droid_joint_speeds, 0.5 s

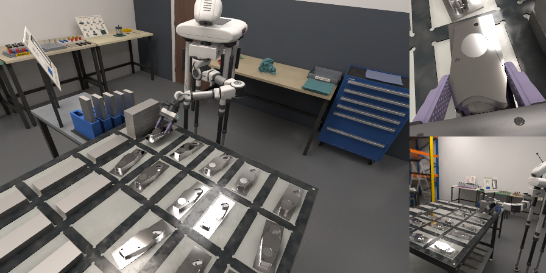R joints -64 91 97 129 132 57 -61, 758 -55 59, 67 -22 -71, -32 -95 0, 68. Torso joints 676. Base. Camera 1751 502 820, -78 -23 -58, -32 94 6

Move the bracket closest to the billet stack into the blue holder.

[0.03, 0.04, -0.02, -0.02, -0.03, -0.01, 0.06, 0.47, 0.000, -0.001, 0.000, 0.000]
